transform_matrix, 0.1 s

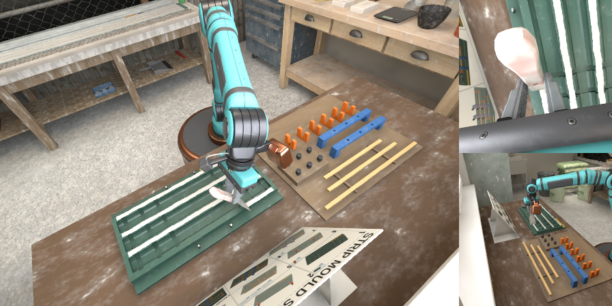R 579 -594 135, -9 -23 -97, -93 36 0, 25. Base. Camera 822 -851 695, -45 50 -74, 80 59 -9
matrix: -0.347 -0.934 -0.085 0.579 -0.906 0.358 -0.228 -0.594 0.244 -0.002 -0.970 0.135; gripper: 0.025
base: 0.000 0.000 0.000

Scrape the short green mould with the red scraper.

matrix: -0.348 -0.934 -0.082 0.602 -0.908 0.357 -0.218 -0.533 0.233 -0.001 -0.973 0.131; gripper: 0.000
